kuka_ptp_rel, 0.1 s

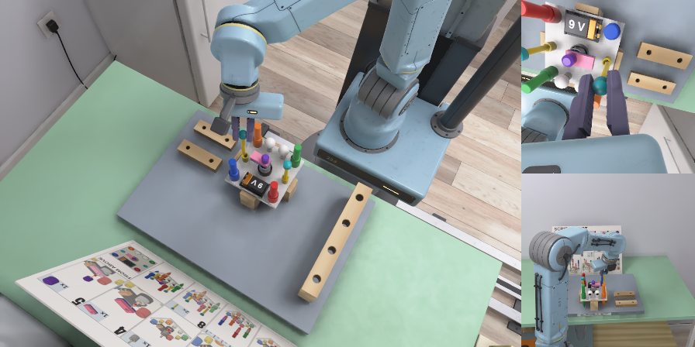R joints 12 2 -27 112 4 69 85, 408 -199 195, 33 15 -93, 43 -90 1, 14. Torso joints 352. Camera 713 26 852, -35 -20 -91, -51 86 1

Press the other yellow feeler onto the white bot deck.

PTP_REL {A1 0.01, A2 0.12, A3 0.01, A4 0.07, A5 0.15, A6 -0.18, A7 -0.04}
GRIP(0.4)
